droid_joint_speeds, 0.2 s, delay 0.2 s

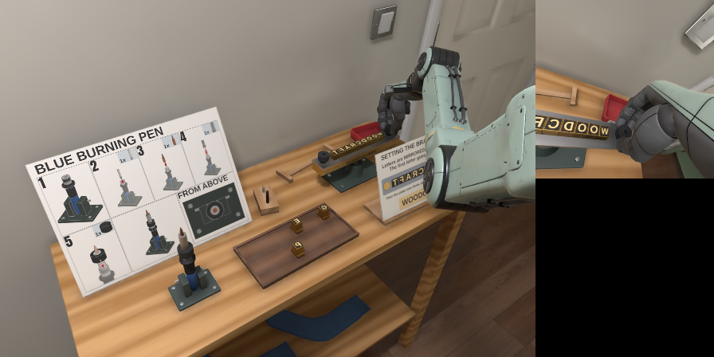R joints 26 37 66 12 -68 -20, 758 -265 939, 0 0 -100, 99 -13 0, 16, tips 14 38 148, 31 71 149, 8 76 150, -13 50 70. Torso joints 716. Base. Camera -63 294 1532, 75 -19 -63, -26 -96 -2

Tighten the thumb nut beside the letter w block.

[-0.10, -0.03, 0.05, -0.39, 0.00, 0.58, 0.99, 0.000, 0.000, 0.000, 0.000, 0.000, 0.000, 0.000, 0.000, 0.000, 0.000, 0.000, 0.000, 0.000, 0.000, 0.000, 0.00]
